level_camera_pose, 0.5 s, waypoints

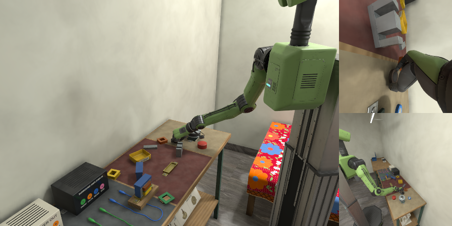R 37 803 1409, -21 78 59, -94 0 -33, 26, tips 14 18 124, 15 74 125, 6 45 63, -10 43 56. Camera 816, 0 40 92, 100 1 0
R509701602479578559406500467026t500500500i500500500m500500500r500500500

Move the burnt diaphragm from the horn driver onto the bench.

R509701602479578559405500467029t500497500i500503500
